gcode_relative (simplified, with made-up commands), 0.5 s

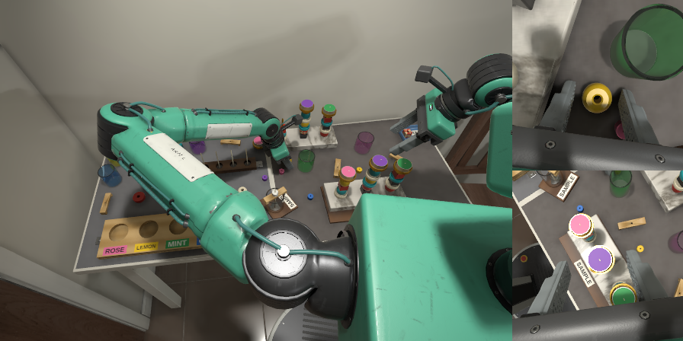R 440 15 270, 6 49 -87, 99 -13 0, 61. L 545 271 17, 15 -34 -93, -92 -39 0, 47. Base. Camera -59 250 788, 57 13 -81, 15 -99 -4

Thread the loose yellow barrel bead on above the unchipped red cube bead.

T2 G91 G1 X0.3 Y0.0 Z-0.3 A0.0 B0.0 C0.0 S17.1
